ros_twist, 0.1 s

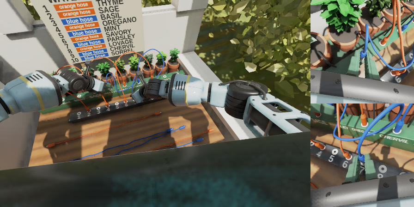R 582 46 76, 52 48 -71, 67 -74 -1, 13. L 652 190 104, 58 -39 -72, -56 -83 0, 13. Base. Camera 106 -9 619, 59 -7 -80, -12 -99 0

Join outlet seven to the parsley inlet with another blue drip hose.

right_twist: {linear: {x: -0.003, y: 0.005, z: -0.018}, angular: {x: -0.10, y: -0.07, z: 0.00}}
right_gripper: {position: 0.000}
left_twist: {linear: {x: -0.003, y: -0.001, z: -0.017}, angular: {x: 0.00, y: 0.00, z: 0.00}}
left_gripper: {position: 0.000}
cmd_vel: {linear: {x: 0.000, y: 0.000}, angular: {z: 0.00}}
